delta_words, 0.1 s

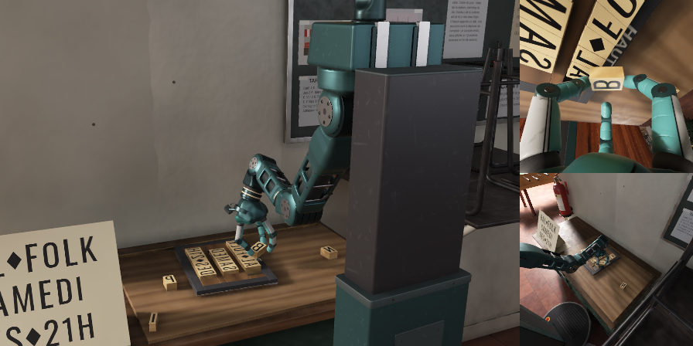R 9 675 1541, 27 96 2, 90 -26 36, 50, tips 0 -34 152, 31 18 152, -26 15 151. Base. Camera 765, 0 28 96, 100 -1 0

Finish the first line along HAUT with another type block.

R left 8 down 1 near 42 tipnear 6 cw 20 tipright 1 close 15t500504499i495497499m500500500 B500500500
